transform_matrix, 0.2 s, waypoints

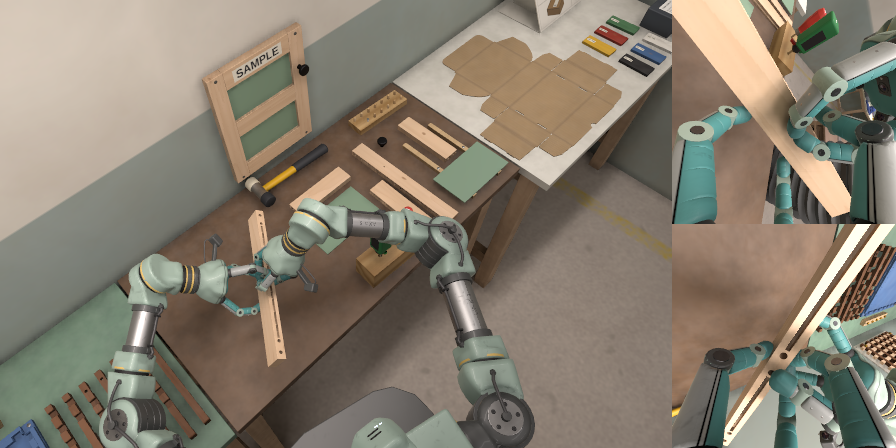R 553 6 204, 15 51 -84, 27 80 54, 12, tips 0 -22 146, 6 9 141, -6 8 141. L 557 16 189, -26 -81 -53, -16 -50 85, 80, tips 0 48 147, 42 -25 146, -41 -25 146. Base. Camera 18 91 1233, 48 -25 -84, -50 -87 -3
right matrix: -0.951 0.266 0.155 0.553 0.308 0.801 0.514 0.006 0.013 0.537 -0.844 0.204; gripper: 0.012; thumb: 0.000 -0.022 0.146; index: 0.006 0.009 0.141; middle: -0.006 0.008 0.141
left matrix: 0.952 -0.156 -0.265 0.557 -0.307 -0.503 -0.808 0.016 -0.007 0.850 -0.527 0.189; gripper: 0.080; thumb: 0.000 0.048 0.147; index: 0.042 -0.025 0.146; middle: -0.041 -0.025 0.146
base: 0.000 0.000 0.000

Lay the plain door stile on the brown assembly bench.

right matrix: -0.951 0.266 0.155 0.553 0.308 0.801 0.514 0.006 0.012 0.537 -0.844 0.205; gripper: 0.000; thumb: 0.000 0.002 0.134; index: -0.008 -0.005 0.129; middle: 0.008 -0.005 0.130
left matrix: 0.952 -0.156 -0.264 0.562 -0.307 -0.503 -0.808 0.036 -0.007 0.850 -0.527 0.201; gripper: 0.079; thumb: 0.000 0.047 0.147; index: 0.041 -0.024 0.147; middle: -0.040 -0.024 0.146
